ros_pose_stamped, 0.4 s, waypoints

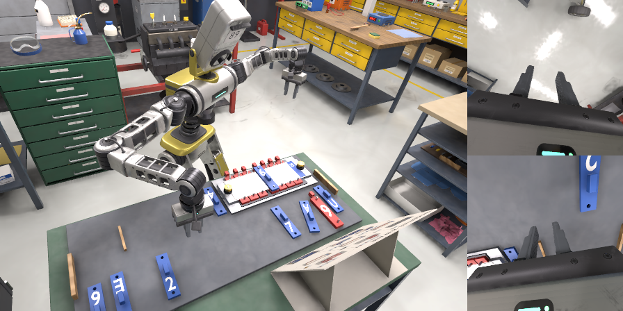R 361 -496 109, 0 1 -100, -52 -86 -1, 26. L 275 399 184, 0 0 -100, -100 10 0, 40. Base. Camera 712 -917 860, -38 68 -63, 84 53 7
right_pose: {position: {x: 0.3609, y: -0.4961, z: 0.1093}, orientation: {x: -0.963, y: 0.269, z: -0.001, w: 0.004}}
right_gripper: {position: 0.0262}
left_pose: {position: {x: 0.2754, y: 0.3992, z: 0.1837}, orientation: {x: 0.672, y: -0.741, z: 0.001, w: 0.001}}
left_gripper: {position: 0.0403}
base: {forward: 0.0000, left: 0.0000, turn_left: 0.000}

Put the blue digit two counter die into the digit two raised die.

right_pose: {position: {x: 0.3449, y: -0.6022, z: 0.0889}, orientation: {x: -0.962, y: 0.274, z: -0.001, w: 0.001}}
left_pose: {position: {x: 0.2755, y: 0.3992, z: 0.1837}, orientation: {x: 0.672, y: -0.741, z: 0.000, w: 0.001}}
